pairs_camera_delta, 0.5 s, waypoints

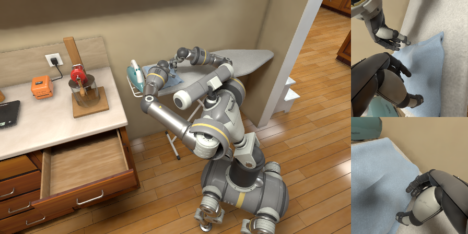R -14 -342 1507, -2 67 74, -47 -66 59, 41, tips 13 12 104, 18 66 105, 3 67 105, -10 67 102, -23 69 92. L -71 -256 1426, -22 59 78, -31 72 -63, 26, tips 13 -13 105, 12 -66 105, 6 -37 62, -9 -34 56, -18 -33 50. Camera 1768, 0 -71 -71

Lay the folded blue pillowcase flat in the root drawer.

R: position x=+19 y=+51 z=-36 rotation rx=-0.8 ry=-1.4 rz=-2.2 grip=-1 thumb thumb_x=+0 thumb_y=+0 thumb_z=+0 index index_x=+0 index_y=+1 index_z=+0 ring ring_x=+0 ring_y=+1 ring_z=+0 little little_x=+0 little_y=-1 little_z=+0 | L: position x=-39 y=+9 z=+3 rotation rx=-3.7 ry=-3.1 rz=-23.6 grip=+1 thumb thumb_x=+0 thumb_y=+1 thumb_z=+0 index index_x=+0 index_y=+0 index_z=+0 middle middle_x=+0 middle_y=+0 middle_z=+0 ring ring_x=+0 ring_y=+0 ring_z=+0 little little_x=+1 little_y=+0 little_z=-1
